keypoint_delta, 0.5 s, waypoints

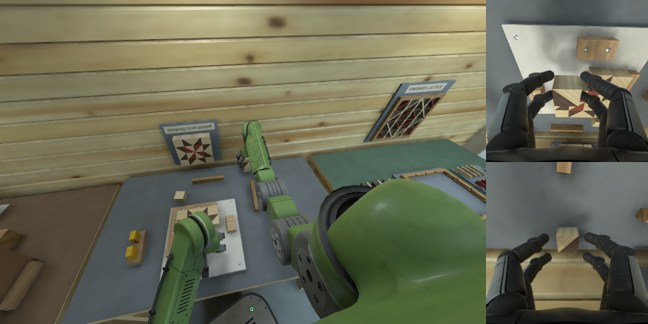R 27 648 657, -5 98 20, -97 -1 -22, 53, tips 18 -35 147, 18 35 146, -18 35 146, -18 -35 147. L -121 620 204, -4 98 21, -99 0 -17, 39, tips 18 28 147, 18 -28 146, -18 -28 147, -18 28 147. Base. Camera 723, 0 70 71, 100 0 0

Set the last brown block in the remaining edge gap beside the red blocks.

R498545500487499500511499505t500507500i500494500m500493500r500507500 L496549509491499500511499503t500507500i500493500m500510496r500490496
